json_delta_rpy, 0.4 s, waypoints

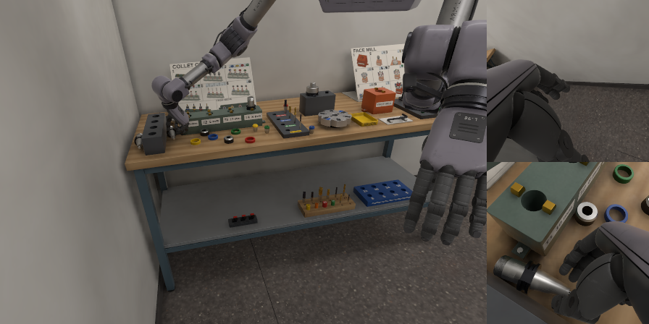R 213 -694 875, 15 -52 -84, -72 53 -45, 27, tips 15 26 124, 22 68 125, 5 67 125, -11 40 66, -27 38 60. L 569 255 1085, 0 0 -100, -100 0 0, 96, tips 15 12 123, 26 -105 124, 5 -106 125, -16 -106 122, -40 -102 103. Base. Camera 985 237 1357, -70 -51 -49, -57 82 -5

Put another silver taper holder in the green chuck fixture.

{"right": {"position": {"x": 0.6, "y": -3.1, "z": -27.4}, "rotation": {"roll": -0.1, "pitch": 0.0, "yaw": 0.0}, "thumb": {"thumb_x": 0.1, "thumb_y": -0.1, "thumb_z": 0.0}, "index": {"index_x": -0.1, "index_y": 0.0, "index_z": -0.3}, "middle": {"middle_x": 0.0, "middle_y": 0.0, "middle_z": 0.1}, "ring": {"ring_x": 0.0, "ring_y": 0.0, "ring_z": 0.3}, "little": {"little_x": -0.1, "little_y": -0.7, "little_z": -0.5}}, "base": {"forward": 0.0, "left": 0.4, "turn_left": 0.0}}
